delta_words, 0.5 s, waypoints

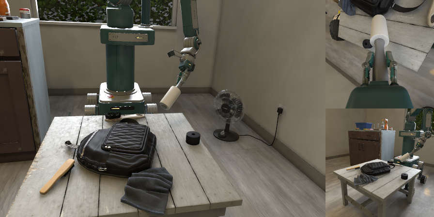R 99 304 1106, -26 78 -57, -51 39 77, 27. Base. Camera 942, 2 37 93, 100 -5 0

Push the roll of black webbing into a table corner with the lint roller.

R right 38 down 46 away 25 tipnear 4 ccw 33 tipleft 8 close 26 B500500500
